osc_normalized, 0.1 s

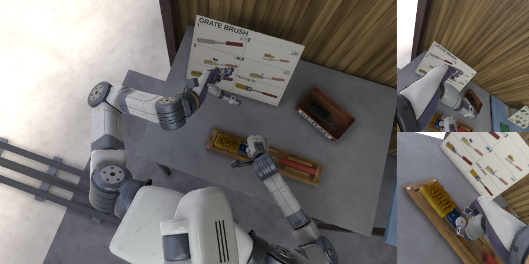R 432 -83 48, 0 1 -100, 89 45 0, 12, tips 14 28 124, 15 64 125, 7 45 62, -10 43 56, -22 42 51. L 477 62 451, 44 -83 -35, -80 -54 27, 96, tips 15 12 123, 21 -106 124, 4 -106 125, -13 -107 122, -28 -104 102. Base. Camera 104 0 1300, 23 10 -97, 44 -90 1

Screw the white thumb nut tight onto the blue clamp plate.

[0.003, -0.002, 0.000, 0.003, -0.008, -0.326, 1.00, 0.000, 0.000, 0.000, 0.000, 0.000, 0.000, 0.000, 0.000, 0.000, 0.000, 0.000, 0.000, 0.000, 0.000, 0.000, 0.000, 0.000, 0.000, 0.000, 0.000, 0.000, -1.00, 0.000, 0.000, 0.000, 0.000, 0.000, 0.000, 0.000, 0.000, 0.000, 0.000, 0.000, 0.000, 0.000, 0.000, 0.000, 0.000, 0.000, 0.000]
